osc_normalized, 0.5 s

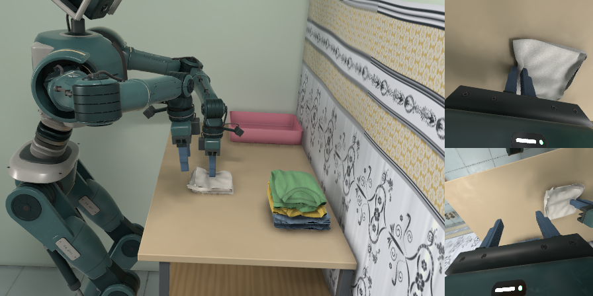R 342 -227 153, 11 10 -99, 4 99 10, 68. L 430 0 15, 3 -8 -100, -6 -100 8, 9. Base. Camera 341 -1385 646, 8 93 -37, 100 -6 6

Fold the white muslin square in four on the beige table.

[0.000, 0.000, 0.000, 0.000, 0.000, 0.000, -0.24, 0.000, -0.002, 0.139, 0.010, 0.002, 0.000, 0.91, 0.000, 0.000, 0.000]
